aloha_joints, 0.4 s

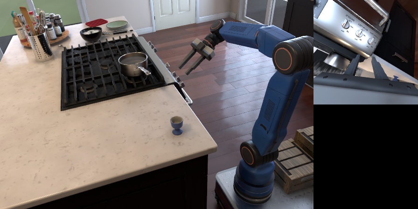R joints 86 -14 115 55 87 59, 523 -432 960, 81 12 -57, -33 91 -27, 47. Camera 954 718 1603, -18 -80 -57, -95 29 -10
[1.495, -0.239, 2.003, 0.964, 1.521, 1.034, 0.37]

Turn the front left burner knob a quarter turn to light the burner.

[1.684, -0.249, 2.238, 1.154, 1.529, 1.098, 0.37]
